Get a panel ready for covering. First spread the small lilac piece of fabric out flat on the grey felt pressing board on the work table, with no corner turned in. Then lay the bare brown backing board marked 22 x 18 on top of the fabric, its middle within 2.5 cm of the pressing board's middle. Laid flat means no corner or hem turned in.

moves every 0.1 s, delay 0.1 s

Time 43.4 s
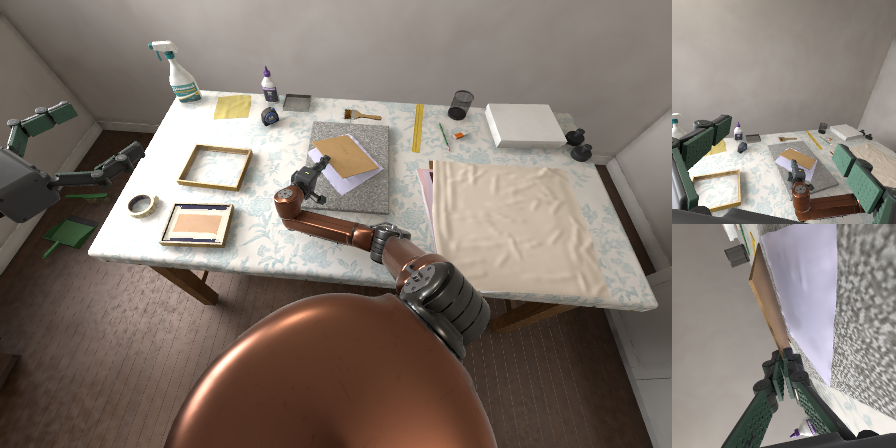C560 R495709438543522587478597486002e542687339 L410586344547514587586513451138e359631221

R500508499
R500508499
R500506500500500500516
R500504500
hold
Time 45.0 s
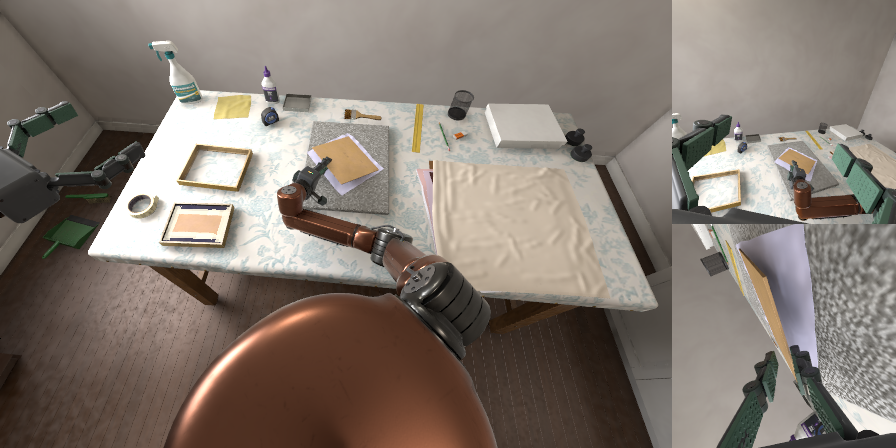C560 R495715438539537584463590477022e544688337 L410586344547514587586513451138e359631221

R500505499492500512500
R497504498493500510500
R494503496495500507500
R491501494497500504500
R489500492499500502500
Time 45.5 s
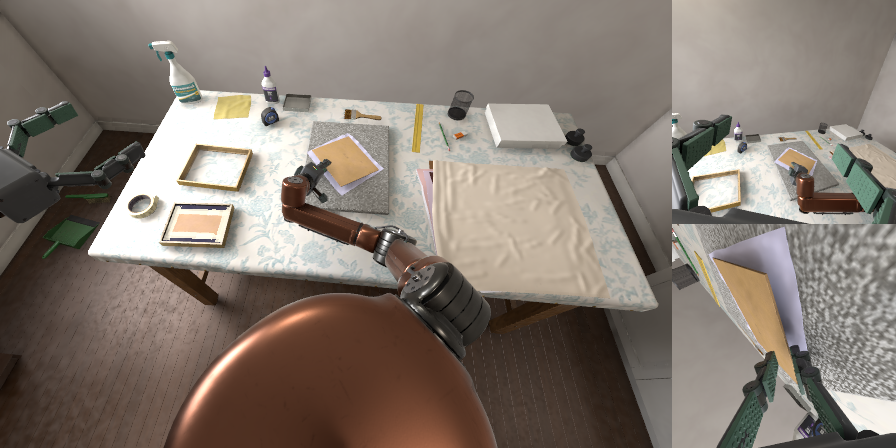C560 R493717437532551580451581468022e545689337 L410586344547514587586513451138e359631221

R487497491
R486493490500500500511
R485484488
R485476485500500500530
R488467479
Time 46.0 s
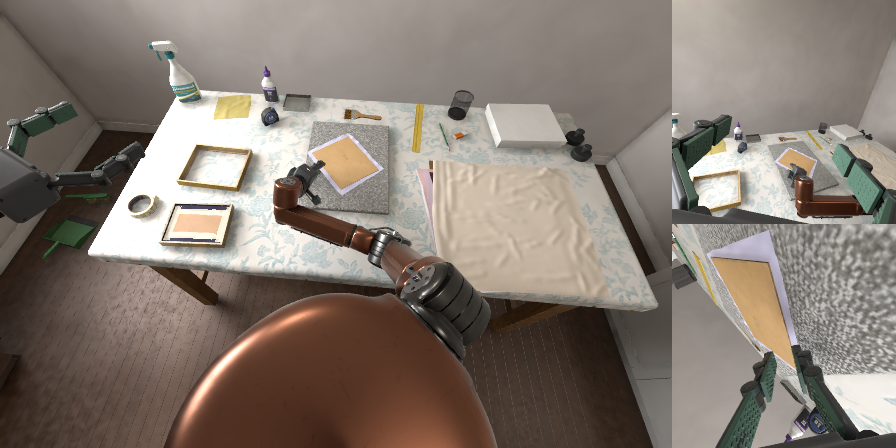C560 R487712432532551580451581468034e541689336 L410586344547514587586513451138e359631221

R493463473500501500537
R497459466
R500457463500501500529e501502498
R502457462e499502498
R503460464e491507490
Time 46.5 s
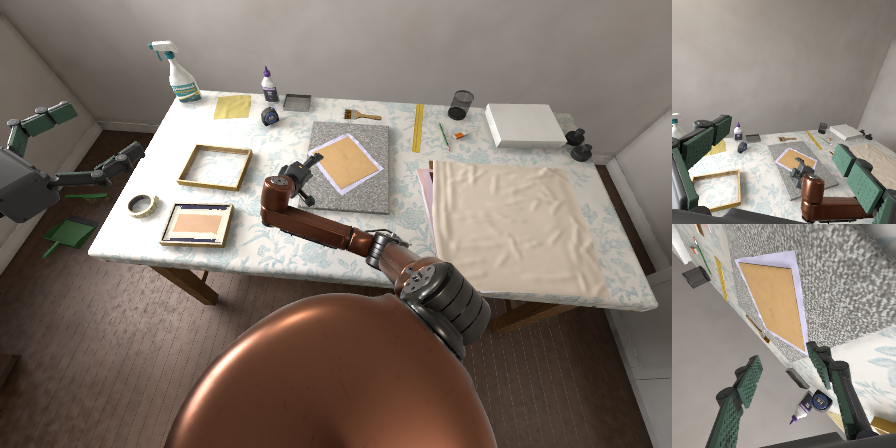C559 R485694418531551580450581468078e541690335 L410585344547514587586513451138e359631222

R502469471e484511483
R502478480e482511481
R501487489e488507488
Re494503494
hold
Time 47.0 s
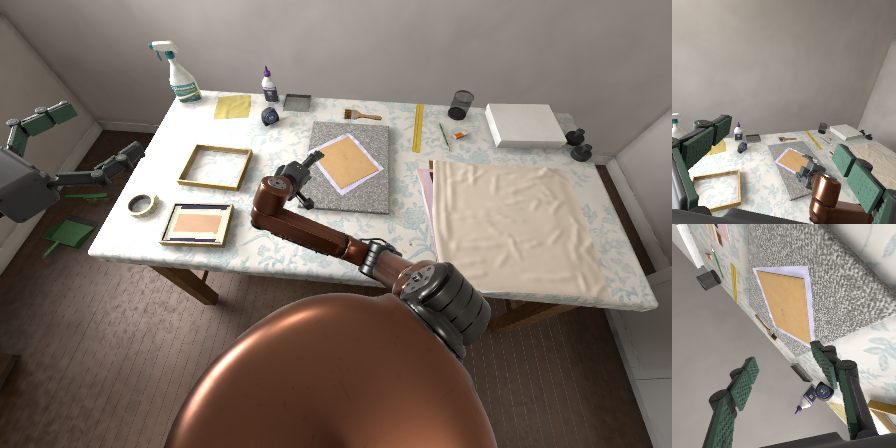C559 R485684409532551580450581468080e535694329 L410585344547514587586513451138e359631222

hold
R500500500
hold
hold
hold
hold
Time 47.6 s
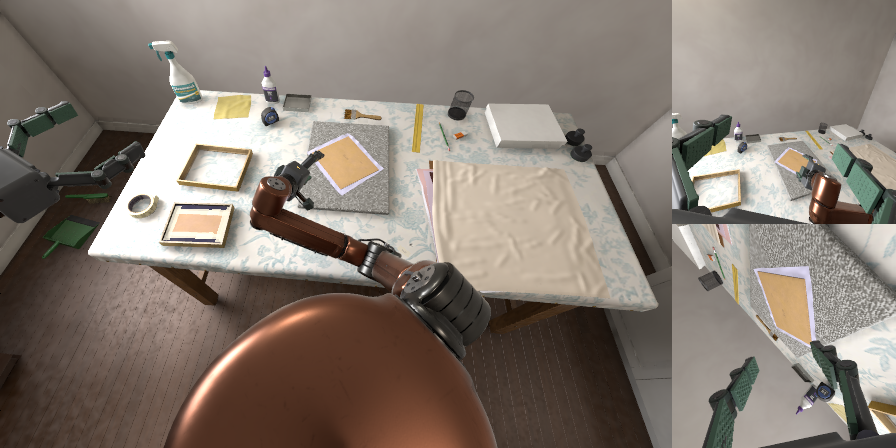C560 R485684409532551580450581468080e535694329 L410585344547514587586513451138e359631221

hold
hold
hold
hold
hold
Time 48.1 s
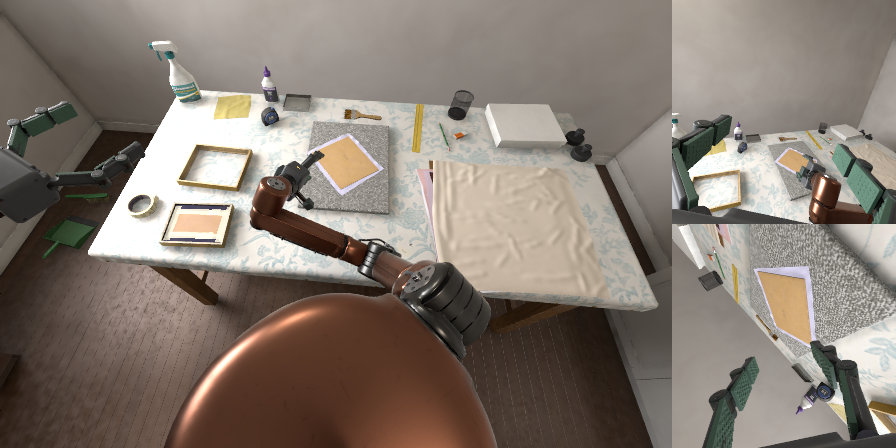C560 R485684409532551580450581468080e535694329 L410585344547514587586513451138e359631221

done
